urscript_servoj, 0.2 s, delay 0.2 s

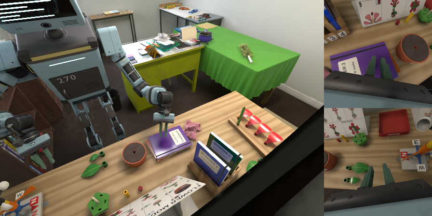R joints 72 57 -66 127 34 -70 -122, 502 -223 169, 63 13 -77, 21 -98 0, 26. L joints 41 18 7 95 41 -85 145, 577 322 106, 52 -36 -78, -57 -82 0, 14. Torso joints 448. Base. Camera 1030 107 796, -65 31 -69, 46 89 -4
servoj([1.2506, 0.9953, -1.1566, 2.2125, 0.5914, -1.2199, -2.1339]) # right
rq_move(195) # right
servoj([0.7211, 0.3205, 0.1193, 1.6577, 0.7074, -1.4882, 2.5257]) # left
rq_move(223) # left
set_torso([0.448])
set_base([0.000, 0.000, 0.0000])

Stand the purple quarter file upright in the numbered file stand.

servoj([0.7704, 0.3134, 0.1017, 1.4416, 0.5982, -1.3952, 2.5373]) # left
set_base([0.000, 0.000, 0.0001])
